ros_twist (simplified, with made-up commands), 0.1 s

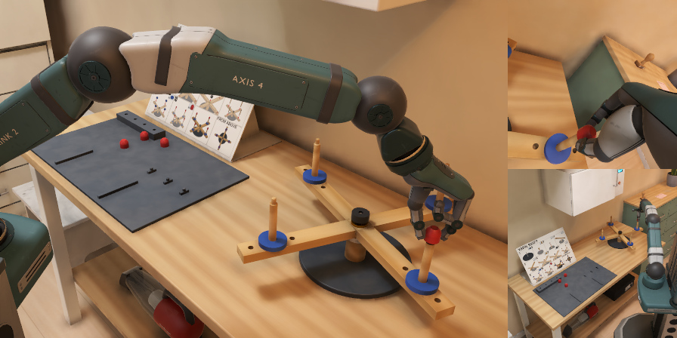R 92 -741 194, 0 0 -100, 2 -100 0, 9, tips 15 30 125, 16 63 125, 6 45 64. Base. Camera -559 -531 655, 87 9 -49, 11 -99 1

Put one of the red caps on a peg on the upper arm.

twist: {linear: {x: -0.001, y: 0.000, z: -0.017}, angular: {x: 0.00, y: 0.00, z: 0.00}}
gripper: {position: 0.000}
thumb: {thumb_x: 0.000, thumb_y: 0.000, thumb_z: 0.000}
index: {index_x: 0.000, index_y: 0.000, index_z: 0.000}
middle: {middle_x: 0.000, middle_y: 0.000, middle_z: 0.000}
cmd_vel: {linear: {x: 0.000, y: 0.000}, angular: {z: 0.00}}
